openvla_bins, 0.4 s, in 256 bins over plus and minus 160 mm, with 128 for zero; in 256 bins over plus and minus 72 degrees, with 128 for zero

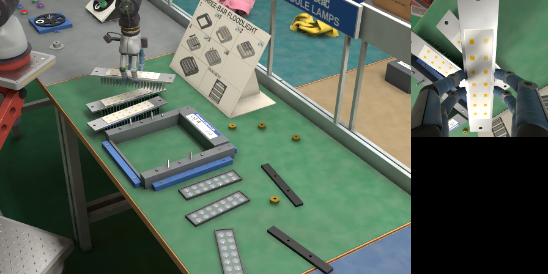R -238 -206 2091, -1 83 56, 16 -55 82, 47, tips 18 -31 146, 18 32 146, -18 32 146, -18 -31 146. Base. Camera 1128, 0 -83 -56

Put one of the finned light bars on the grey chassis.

175 167 71 128 166 153 65 128 128 128 128 128 128 128 128 128 128 128 128 128 128 128
